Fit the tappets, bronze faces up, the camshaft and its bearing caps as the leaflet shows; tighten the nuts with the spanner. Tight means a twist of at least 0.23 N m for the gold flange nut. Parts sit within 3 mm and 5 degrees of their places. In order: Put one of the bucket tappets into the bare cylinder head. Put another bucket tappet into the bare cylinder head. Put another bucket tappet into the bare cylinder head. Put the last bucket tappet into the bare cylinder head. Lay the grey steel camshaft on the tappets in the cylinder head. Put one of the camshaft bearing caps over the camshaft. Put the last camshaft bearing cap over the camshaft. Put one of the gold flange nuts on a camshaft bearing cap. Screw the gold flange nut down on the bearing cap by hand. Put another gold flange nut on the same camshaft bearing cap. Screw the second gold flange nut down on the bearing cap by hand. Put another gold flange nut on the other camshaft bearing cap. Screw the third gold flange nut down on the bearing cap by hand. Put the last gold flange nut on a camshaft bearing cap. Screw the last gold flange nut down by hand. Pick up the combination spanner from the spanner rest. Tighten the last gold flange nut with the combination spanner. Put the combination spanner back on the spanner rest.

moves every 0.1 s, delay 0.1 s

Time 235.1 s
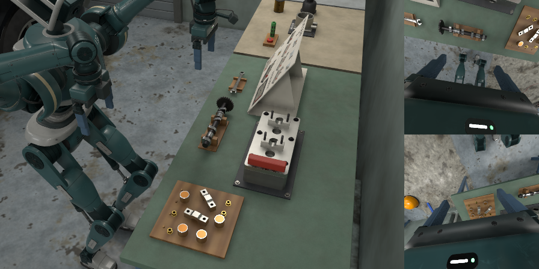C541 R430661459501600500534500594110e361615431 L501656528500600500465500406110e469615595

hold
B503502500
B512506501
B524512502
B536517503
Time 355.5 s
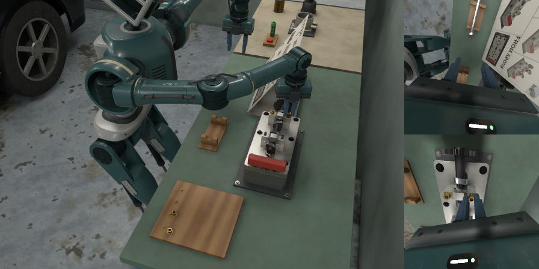C541 R575705520500600500597500474012e508657485 L532683591500600500595500468047e513637664

R500501500500562500500
R500501500500562500500
R500501500500563500500
R500501500500562500500
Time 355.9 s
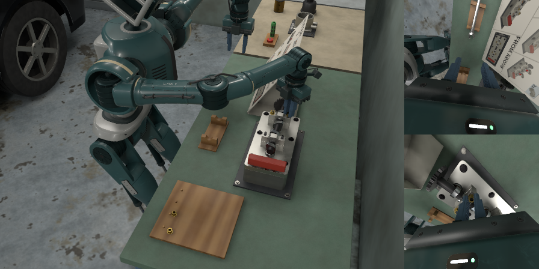C541 R574705520500600500530500405012e508657485 L532683591500600500595500468047e513637664

R500501500500562500500
R500501500500562500500
R500501500500562500500
R500501500500562500500
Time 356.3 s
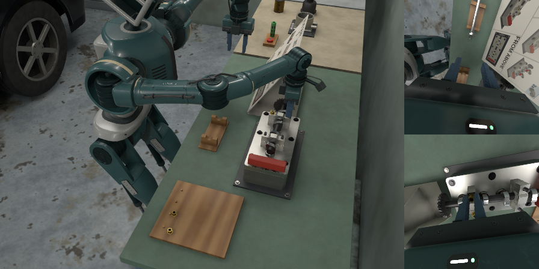C541 R574705520500600500445500417012e508657485 L532683591500600500595500468047e513637664

R500501500500562500500
R500501500500562500500
R500501500500563500500
R500501500500561500500
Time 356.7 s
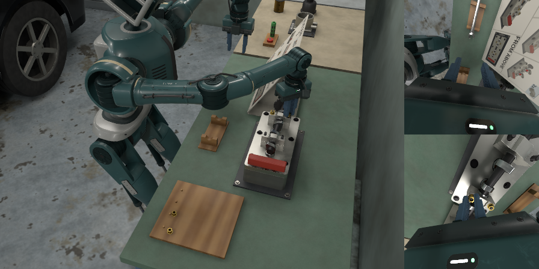C541 R575705520500600500400500491012e508657485 L532683591500600500595500468047e513637664

R500501500500555500500
R500501500500546500510
R500501500500527500507
R500501500500510500500
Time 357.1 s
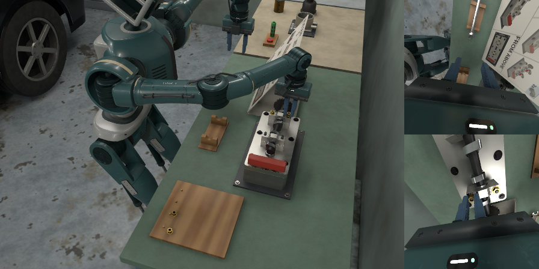C541 R575705520500600500415500552019e508657485 L532683591500600500595500468047e513637664

hold
R500500500500496500500
R500500500500475500500
R500500500500452500500
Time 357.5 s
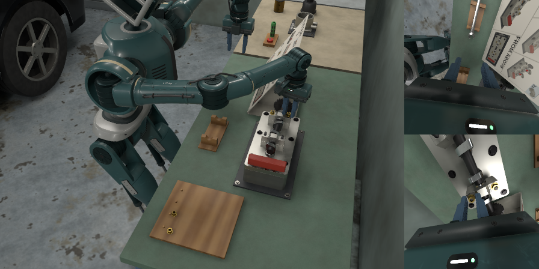C541 R574705520500600500413500549019e508657485 L532683591500600500595500468047e513637664

R500500500500441500500
R500500500500438500500
R500499500500438500500
R500499500500438500500
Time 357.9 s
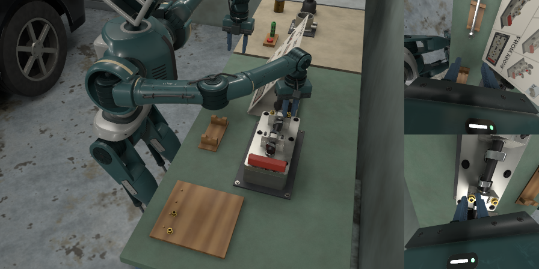C541 R574705520500600500405500467019e508657485 L532683591500600500595500468047e513637664

R500500500500438500500
R500500500500438500500
R500500500500438500500
R500500500500438500500
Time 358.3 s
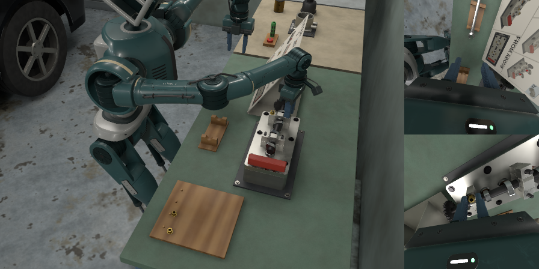C541 R574705520500600500466500406019e508657485 L532683591500600500595500468047e513637664

R500500500500438500500
R500500500500438500500
R500500500500438500500
R500500500500438500500
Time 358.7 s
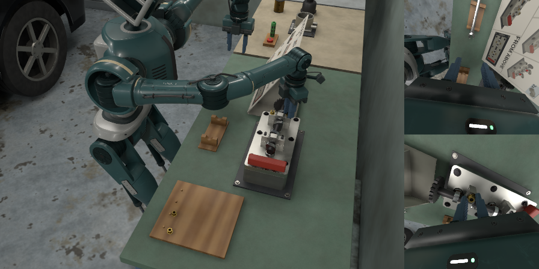C541 R574705520500600500552500415019e508657485 L532683591500600500595500468047e513637664

R500500500500438500500
R500500500500438500500
R500500500500438500500
R500500500500438500500
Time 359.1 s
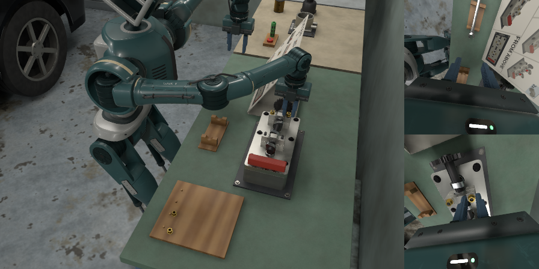C541 R574705520500600500600500498019e508657485 L532683591500600500595500468047e513637664

R500500500500438501500
R500500500500437501500
R500500500500438500500
R500500500500439500500
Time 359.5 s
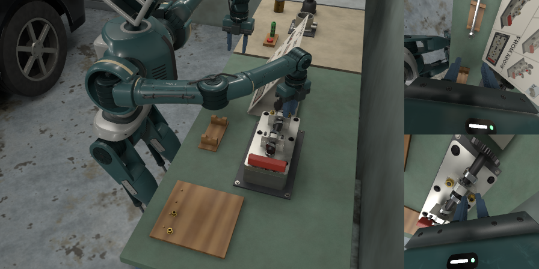C541 R574705520500600500572501569019e508657485 L532683591500600500595500468047e513637664

R500500500500445500500
R500500500500454500481
R500500500500473500500
R500500500500490500500
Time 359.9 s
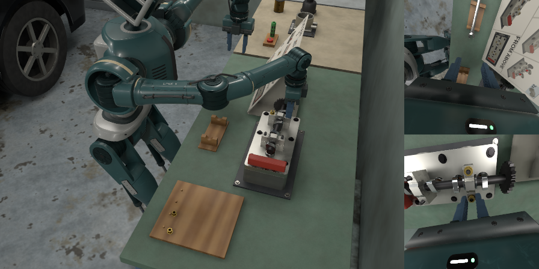C541 R574705520500600500508500600015e508657485 L532683591500600500595500468047e513637664

hold
R500500500500504500500
R500500500500525500500
R500500500500548500500
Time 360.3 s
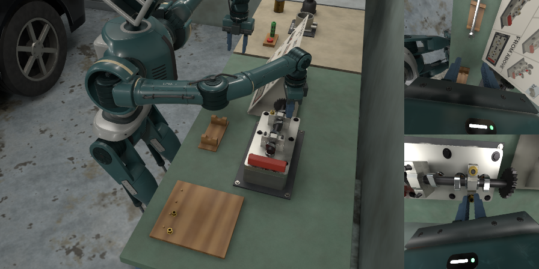C541 R574705520500600500518500598012e508657485 L532683591500600500595500468047e513637664

R500500500500560500500
R500500500500561500500
R500500500500561500500
R500500500500562500500
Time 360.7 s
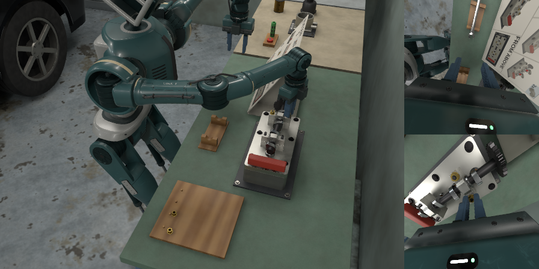C541 R574705520500600500586500550012e508657485 L532683591500600500595500468047e513637664

R500500500500563500500
R500500500500563500500
R500500500500562500500
R500500500500562500500
